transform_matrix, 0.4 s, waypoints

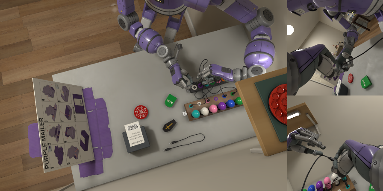R 382 326 189, 12 95 -28, 90 2 44, 0, tips 18 36 107, 19 56 108, 7 45 63, -11 43 56. L 361 347 249, 48 -46 -75, 19 89 -43, 13, tips 15 -27 124, 16 -66 126, 6 -44 74, -10 -40 66. Base. Camera 746 213 1181, -22 -9 -97, -40 92 1
right matrix: -0.424 0.898 0.116 0.382 0.301 0.019 0.954 0.326 0.854 0.440 -0.278 0.189; gripper: 0.000; thumb: 0.018 0.036 0.107; index: 0.019 0.056 0.108; middle: 0.007 0.045 0.063; ring: -0.011 0.043 0.056
left matrix: -0.860 0.185 0.475 0.361 -0.064 0.885 -0.461 0.347 -0.506 -0.427 -0.750 0.249; gripper: 0.013; thumb: 0.015 -0.027 0.124; index: 0.016 -0.066 0.126; middle: 0.006 -0.044 0.074; ring: -0.010 -0.040 0.066
base: 0.000 0.000 0.000

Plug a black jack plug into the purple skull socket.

right thumb: 0.019 0.044 0.102; index: 0.021 0.046 0.102; middle: 0.007 0.046 0.063; ring: -0.011 0.043 0.055
left matrix: -0.899 0.044 0.436 0.374 -0.191 0.856 -0.480 0.329 -0.395 -0.514 -0.761 0.210; gripper: 0.014; thumb: 0.015 -0.027 0.125; index: 0.015 -0.066 0.126
